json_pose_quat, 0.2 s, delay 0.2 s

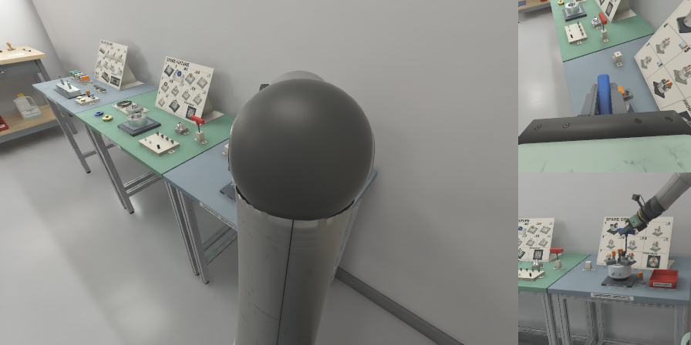R 422 -383 251, 78 -23 -58, -28 -96 0, 17. Camera -11 84 606, 51 -60 -61, -76 -65 0
{"arm": {"position": [0.422, -0.383, 0.251], "rotation": [0.066, 0.879, -0.125, 0.456], "gripper": 0.017}}

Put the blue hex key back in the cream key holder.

{"arm": {"position": [0.463, -0.404, 0.285], "rotation": [0.039, 0.924, -0.098, 0.367], "gripper": 0.009}}
